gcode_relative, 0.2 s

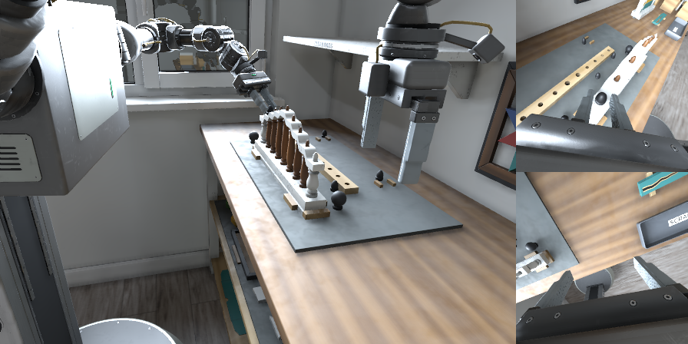R 577 -247 1035, 0 0 -100, 0 -100 0, 110. L 494 370 952, 50 -59 -64, -76 -65 0, 29. Base. Camera 372 -642 1187, 9 91 -41, 100 -8 3

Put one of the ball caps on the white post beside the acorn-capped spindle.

T2 G91 G1 X-4.6 Y9.0 Z17.3 A0.2 B0.3 C0.2 S29.0
